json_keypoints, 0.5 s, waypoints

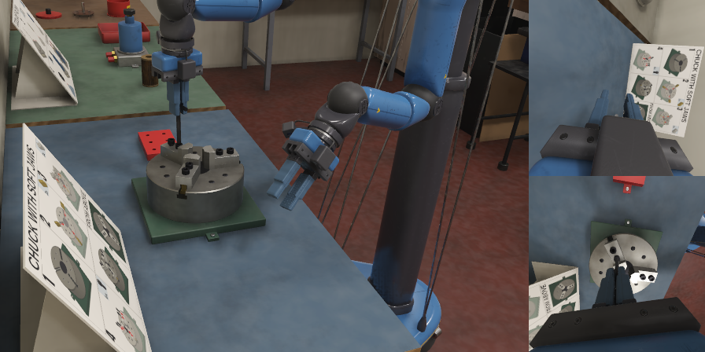R 619 143 223, 0 0 -100, -92 -39 0, 7. L 480 449 166, 66 39 -64, 70 -1 72, 30. Base. Camera 791 1251 685, -28 -83 -49, -96 29 6
{"right": {"points": [619.3, 142.9, 343.0, 631.9, 148.7, 223.0, 606.5, 138.1, 223.0]}, "left": {"points": [400.5, 402.9, 242.5, 497.5, 449.1, 183.4, 462.8, 449.5, 147.8]}, "base": [0.0, 0.0, 0.000]}

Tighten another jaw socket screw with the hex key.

{"right": {"points": [618.6, 144.5, 343.6, 619.7, 154.6, 223.6, 618.3, 134.6, 223.5]}, "left": {"points": [400.5, 403.0, 242.4, 497.5, 449.2, 183.4, 462.8, 449.6, 147.7]}, "base": [0.0, 0.2, 0.000]}
